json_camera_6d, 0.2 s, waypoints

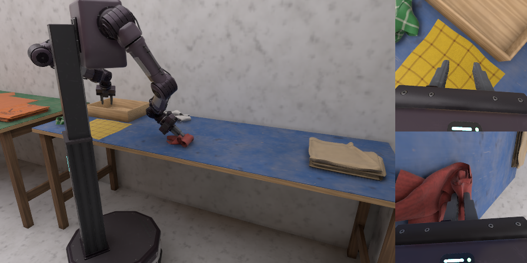R -87 23 1475, 75 66 -5, 57 -68 -47, 10. L -578 -187 1714, -17 68 72, 97 1 23, 43. Base. Camera 576, 0 -94 -35
{"right": {"position": [-0.087, 0.023, 1.475], "rotation": [0.340, -0.323, 0.883, 0.569, -0.677, -0.467], "gripper": 0.010}, "left": {"position": [-0.578, -0.187, 1.714], "rotation": [-0.146, -0.736, 0.661, 0.974, 0.011, 0.226], "gripper": 0.043}, "base": [0.000, 0.000, 0.000]}

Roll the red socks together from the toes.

{"right": {"position": [-0.086, 0.021, 1.473], "rotation": [0.339, -0.323, 0.883, 0.569, -0.677, -0.466], "gripper": 0.026}, "left": {"position": [-0.578, -0.187, 1.714], "rotation": [-0.145, -0.736, 0.661, 0.974, 0.011, 0.226], "gripper": 0.043}, "base": [0.000, 0.000, 0.000]}
